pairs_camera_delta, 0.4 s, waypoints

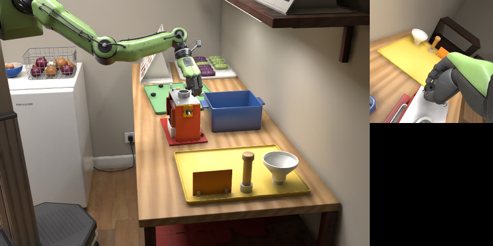R 42 -122 1621, 10 90 43, 31 38 -87, 18, tips 14 27 124, 23 59 125, 6 61 125, -10 43 55. Base. Camera 763, -1 -91 -40

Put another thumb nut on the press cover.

position x=+2 y=+3 z=-1 rotation rx=-0.5 ry=-1.6 rz=-0.1 grip=-15 thumb thumb_x=+0 thumb_y=+14 thumb_z=-4 index index_x=-1 index_y=-6 index_z=-2 middle middle_x=+0 middle_y=-7 middle_z=-3 ring ring_x=+0 ring_y=+0 ring_z=+0 | base forward=+0 left=+0 turn_left=+0.0
